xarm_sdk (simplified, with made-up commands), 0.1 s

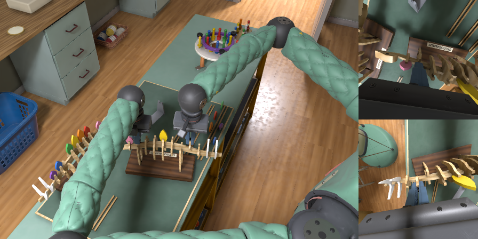R 573 148 195, 1 -1 -100, 77 64 0, 5. L 723 270 160, 0 0 -100, -78 -63 0, 0. Camera 77 653 1069, 50 -46 -73, -67 -74 0
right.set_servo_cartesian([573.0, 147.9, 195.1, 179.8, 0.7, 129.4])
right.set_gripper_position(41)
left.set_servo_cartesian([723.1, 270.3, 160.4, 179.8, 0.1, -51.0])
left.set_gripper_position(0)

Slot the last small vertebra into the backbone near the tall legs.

right.set_servo_cartesian([573.1, 147.9, 186.9, 179.8, 0.7, 129.4])
right.set_gripper_position(2)
left.set_servo_cartesian([723.1, 270.3, 157.0, 179.8, 0.1, -51.0])
